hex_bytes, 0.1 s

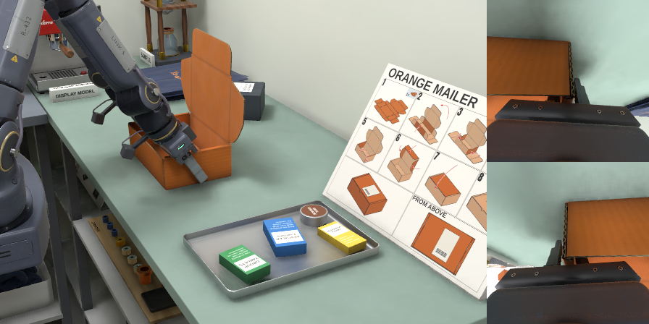R -101 600 1266, 49 85 20, -46 6 89, 23. L -212 601 1481, 44 85 28, -45 -6 89, 22. Base. Camera 625, 0 41 91, 100 0 0

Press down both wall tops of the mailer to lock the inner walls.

7DB81F74D7CF82581AB917DB7E27528318257E1B94800800800
